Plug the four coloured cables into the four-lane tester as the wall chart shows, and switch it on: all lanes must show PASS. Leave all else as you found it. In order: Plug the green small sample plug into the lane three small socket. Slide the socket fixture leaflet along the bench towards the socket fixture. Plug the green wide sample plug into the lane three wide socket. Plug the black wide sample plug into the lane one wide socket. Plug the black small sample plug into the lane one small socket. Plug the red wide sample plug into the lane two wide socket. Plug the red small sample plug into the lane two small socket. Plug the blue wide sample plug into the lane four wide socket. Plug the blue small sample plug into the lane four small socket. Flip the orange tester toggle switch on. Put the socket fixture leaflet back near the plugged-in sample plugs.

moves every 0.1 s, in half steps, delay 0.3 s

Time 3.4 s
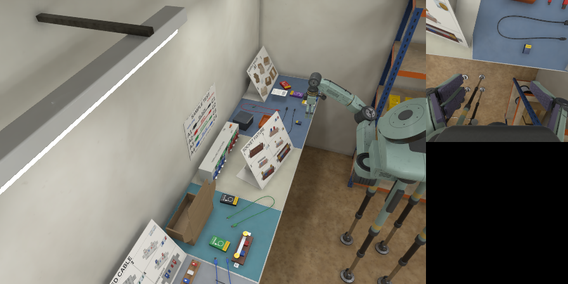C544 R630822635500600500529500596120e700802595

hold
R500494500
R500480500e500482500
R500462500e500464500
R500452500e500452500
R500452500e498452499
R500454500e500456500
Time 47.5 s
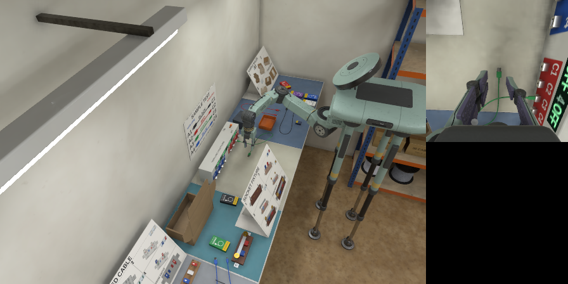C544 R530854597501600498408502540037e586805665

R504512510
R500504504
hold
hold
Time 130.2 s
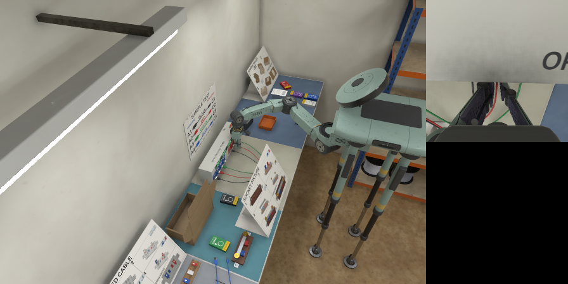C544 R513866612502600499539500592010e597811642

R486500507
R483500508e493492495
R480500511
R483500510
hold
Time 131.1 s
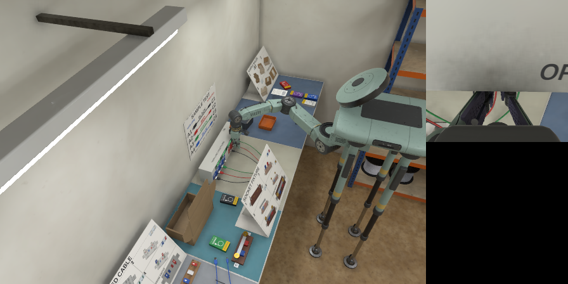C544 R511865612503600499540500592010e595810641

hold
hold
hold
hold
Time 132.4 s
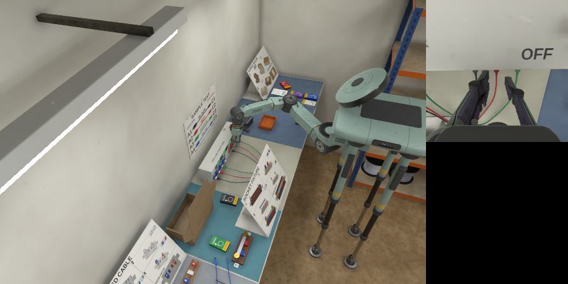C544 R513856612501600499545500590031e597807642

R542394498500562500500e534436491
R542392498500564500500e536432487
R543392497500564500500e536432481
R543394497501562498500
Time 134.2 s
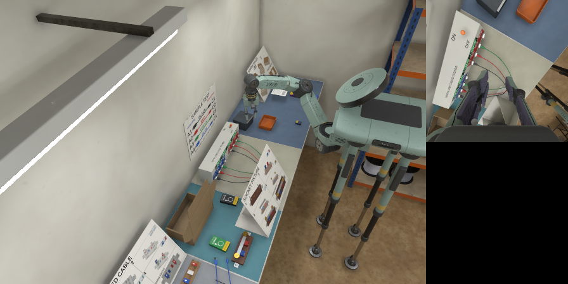C544 R533802611500600500600500505034e613775635

B499509500
B498511500
B498514500
B497516500
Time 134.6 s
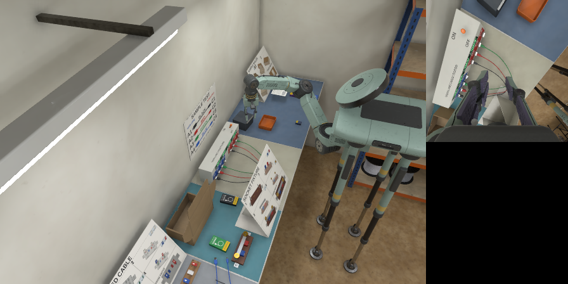C544 R533802609500600500600500505034e613776634

B497519500
B497521500
B497523500
B496524500
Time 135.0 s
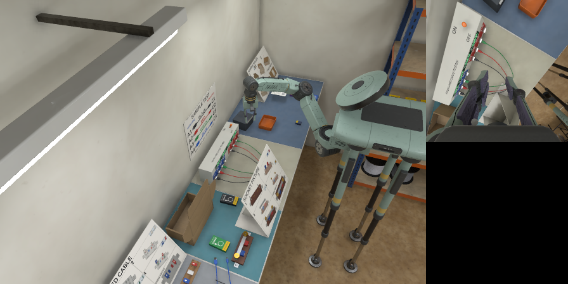C544 R531802604500600500600500505034e611776628

B496527500
B496528500
B496530500
B495532500
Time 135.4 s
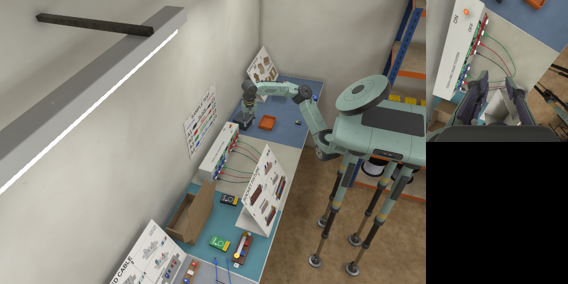C544 R529802595500600500600500505034e609776619

B494535500
B494536500
B495537500
B494539500
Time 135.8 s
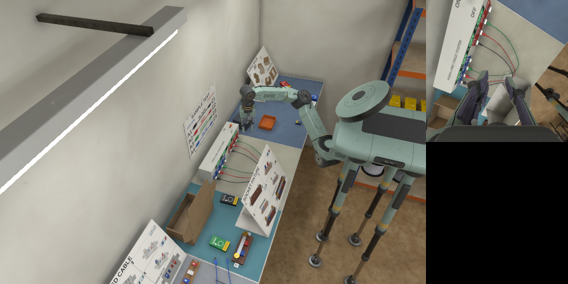C544 R525802583500600500600500505034e605776607

B494540500
B494542500
B494543500
B493544500
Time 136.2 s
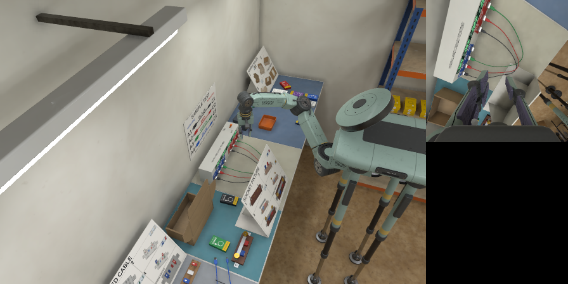C544 R521802568500600500600500505034e601776592

B493545501
B493546501
B493547500
B493547500
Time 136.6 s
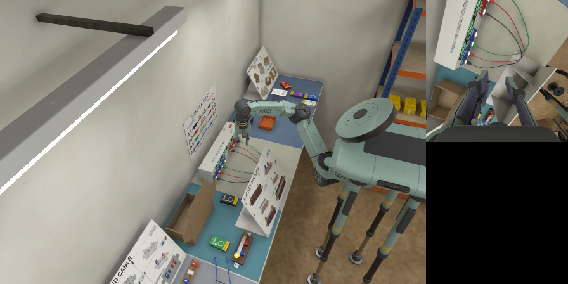C544 R516802551500600500600500505034e596776575

B493547500
B493547500
B492549500
B492548500
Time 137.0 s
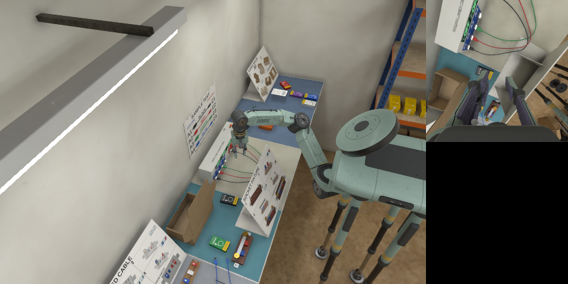C544 R511802531500600500600500505034e591776556

B493548500
B493548500
B493549500
B492549500
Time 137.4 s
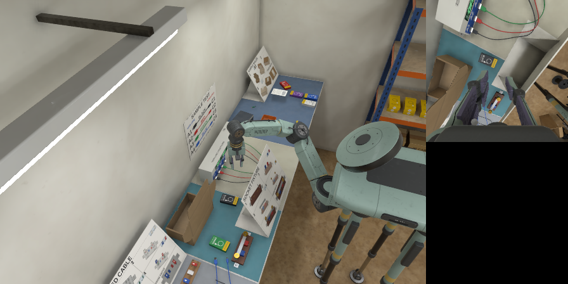C544 R506802512500600500600500505034e586776536

B493548500
B493548500
B493546500
B493545500
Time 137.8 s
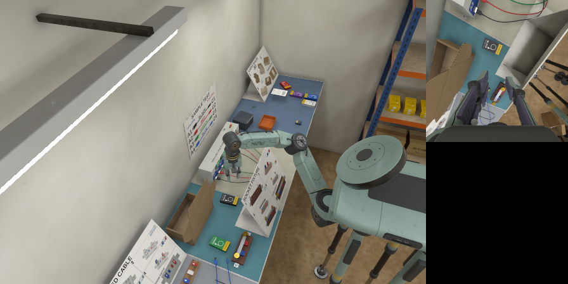C544 R500802492500600500600500505034e580775517

B493545500
B494544500
B494543500
R500500500 B494541500
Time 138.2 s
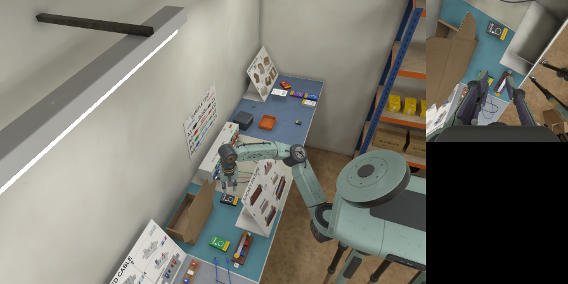C544 R495802473500600500600500505034e575776498

B493540500
B494539500
B494538501
B495536500
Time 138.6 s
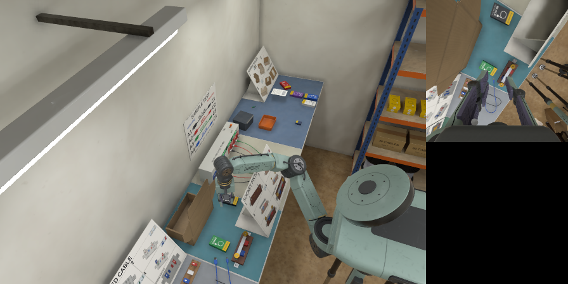C544 R490802456500600500600500505034e570776480

B495534500
B495532500
B495531500
B495529500
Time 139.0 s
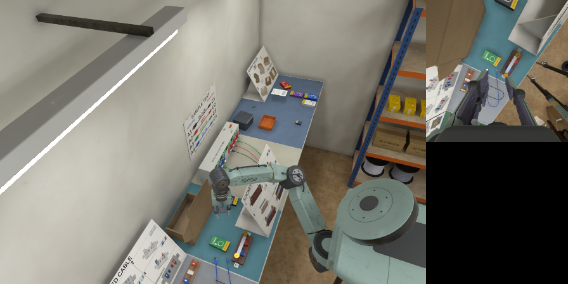C544 R486802440500600500600500505034e566776465

B496527500
B496525500
B497523500
B497520500
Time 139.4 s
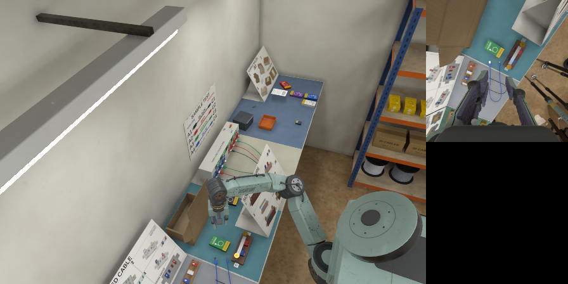C544 R482802428500600500600500505034e562776452

B497518500
B497516500
B498514500
B499511500
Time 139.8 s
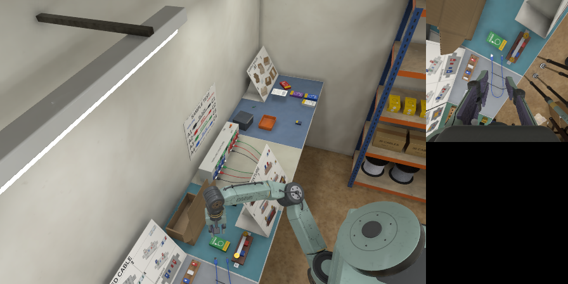C544 R479802418500600500600500505034e559776443

B499510500
B499507500
B499505500
hold
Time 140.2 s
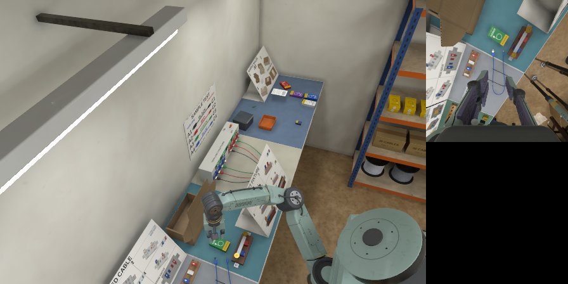C544 R478802413500600500600500505034e558776437

hold
hold
R500510500
R497524501
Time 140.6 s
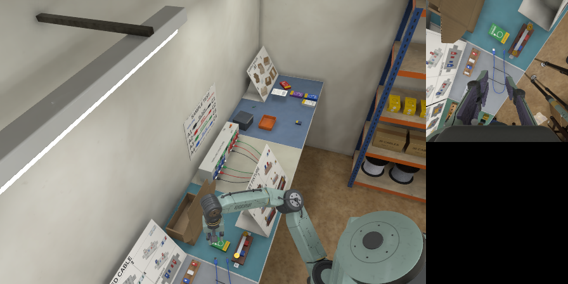C544 R477802410500600500600500505034e557776435

R497546503
R494564504
R493582506e504532521
R492594508e505538524
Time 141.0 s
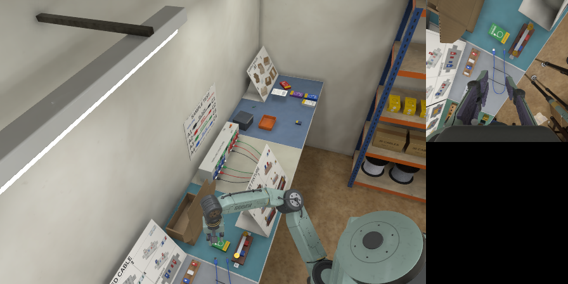C544 R477804411500600500600500505034e557777436

R493596506e503540523
R491598505500498500500e501544522
R491596505e498544519
R493598506e498544519
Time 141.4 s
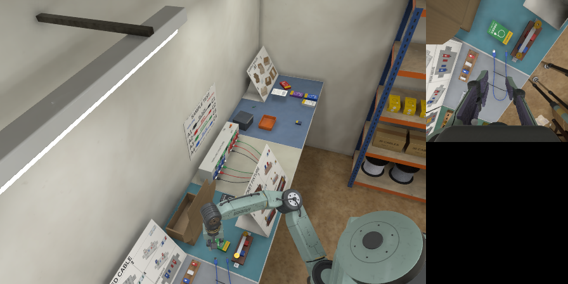C544 R476820412500600500600500505034e558783440

R493598506e497542516
R493596506
R491586505
R494574504
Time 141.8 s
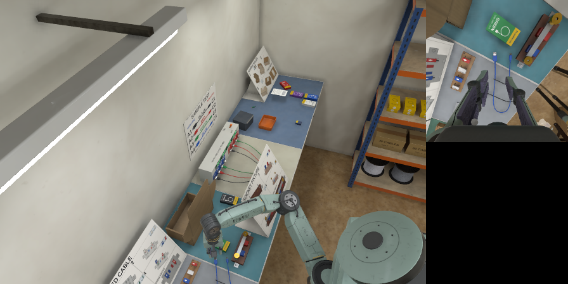C544 R474841413500600500600500506034e558793444

R494554504
R497532503
R500514500
hold
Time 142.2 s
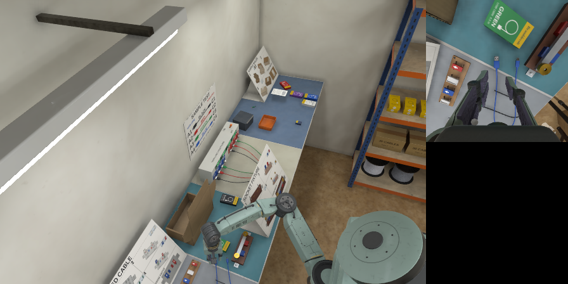C544 R472859414500600500600500506034e556802447

hold
hold
hold
hold
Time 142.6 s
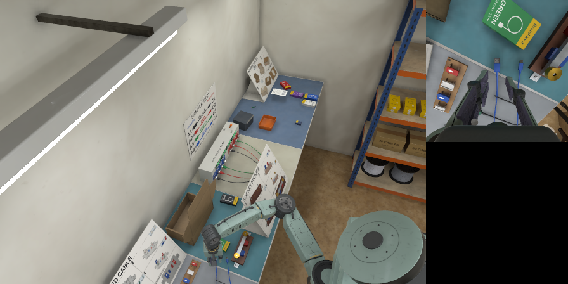C544 R472864414500600500600500506034e556804448

hold
R499516502e498500499
R499532502500498500500
R500546504
R501550503500498500500
R501538503
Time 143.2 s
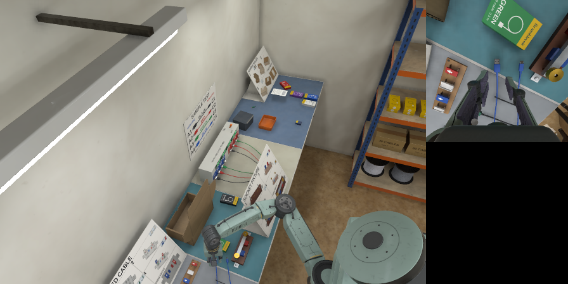C544 R472866414500600500600500506034e556804448

R500522500
R500510500
hold
hold
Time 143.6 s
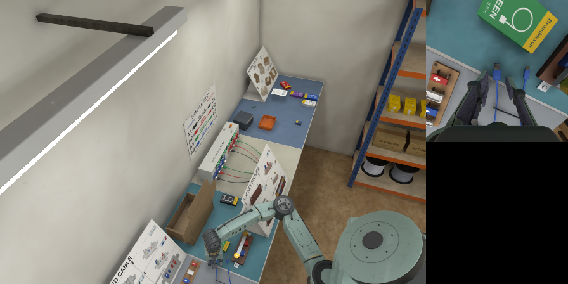C544 R472874415500600500600500507034e556809449

R500500500500500500490
R500500500500500500490
R500500500500500500490
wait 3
R500500500500500500469
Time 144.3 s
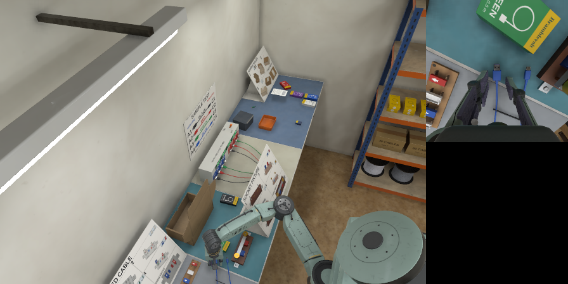C544 R472875415500600500600500507034e556809449

hold
hold
hold
hold
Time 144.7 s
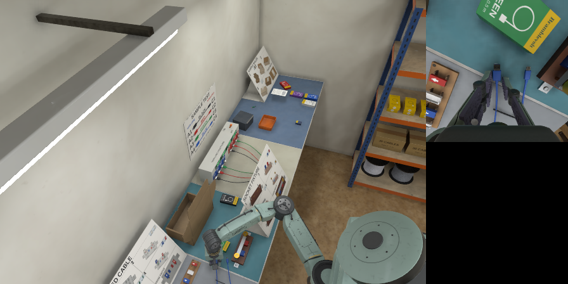C544 R472875415500600500600500507016e556809449

hold
hold
hold
R497494501
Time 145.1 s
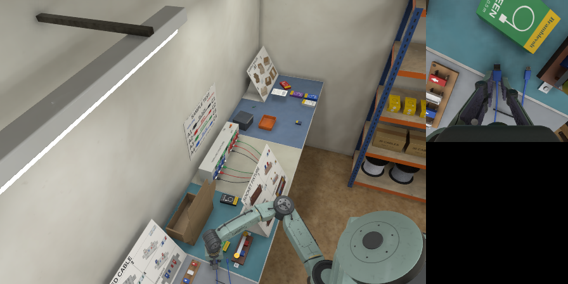C544 R472875415500600500600500507015e556809449

R494486499
R487470495
R481456490500498500500e481474488
R476442479500496500500e475466483
R476430466500494500500e470464479
R484428450500490500500e470468479
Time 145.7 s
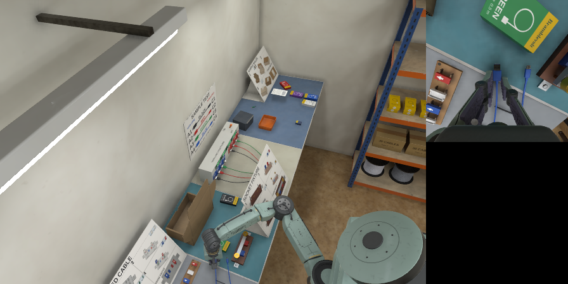C544 R471872415500600500600500507015e555808448

R493424440500486500500e473464477
R499422432500484500500e474458474
R501422431500484500500
R503420432501486498500
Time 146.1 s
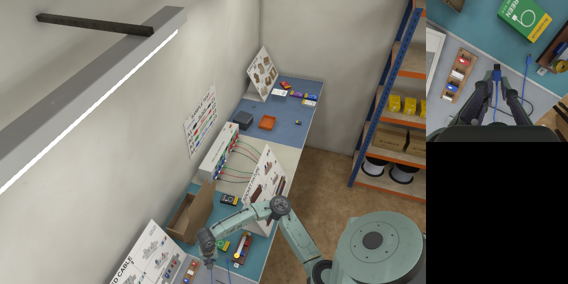C544 R467858408500600500599500512015e550801444

R504420434499486497500
R504428441498486499500
R504438450500488500500e485466474
R504456465500492500500
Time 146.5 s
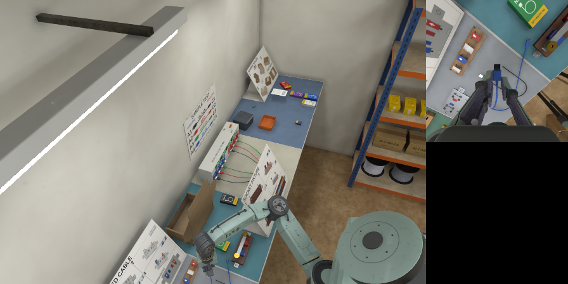C544 R467842394500600501597500523015e544793438

R502472479
R499488491498498499500
hold
hold
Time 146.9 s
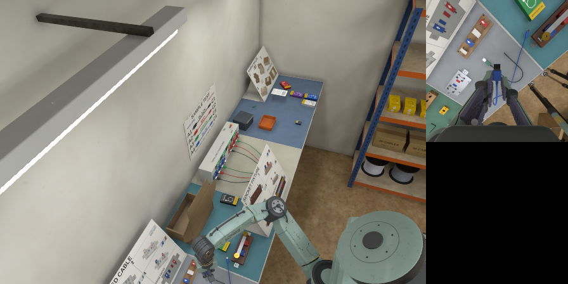C544 R468828383500600501595500531015e541786433

R500500500
hold
hold
hold
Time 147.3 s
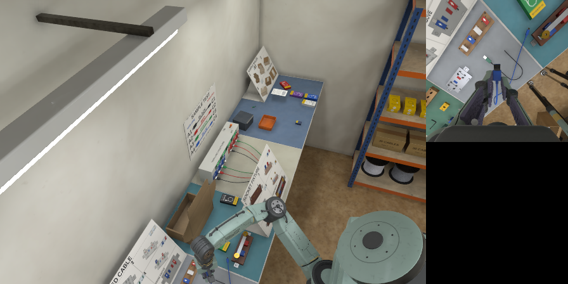C544 R468827382500600500595500532015e540786432

hold
hold
hold
hold
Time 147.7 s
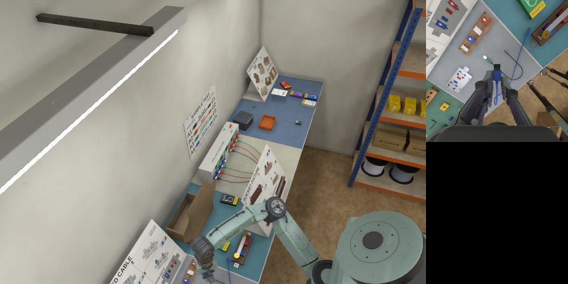C544 R468827382500600500595500532015e540786432

hold
hold
hold
hold
